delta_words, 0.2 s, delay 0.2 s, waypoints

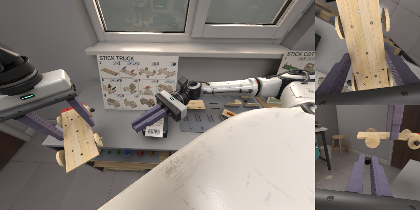R -69 310 180, -82 11 -56, -55 13 83, 13. L -245 284 156, 1 100 0, -84 1 -54, 72. Base. Head -33 49. Camera 500, 0 75 66, 100 0 0

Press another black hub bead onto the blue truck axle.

R left 65 up 10 near 30 tipaway 2 tipleft 7 close 13 L near 1 tipaway 0 close 10 B500500500
